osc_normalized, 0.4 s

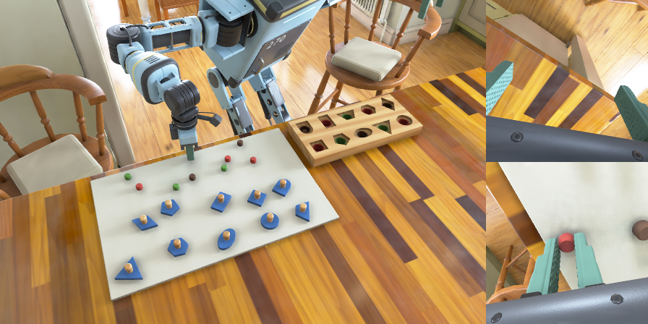R 283 -599 34, 0 0 -100, 85 -53 0, 17. L 487 291 246, 0 0 -100, 0 100 0, 110. Base. Camera 951 -1018 853, -49 46 -74, 69 73 0

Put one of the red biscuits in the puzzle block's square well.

[0.080, 0.100, 0.244, 0.001, 0.002, 0.014, 0.72, 0.000, 0.000, 0.000, 0.000, 0.000, 0.000, -1.00, 0.000, 0.000, 0.000]
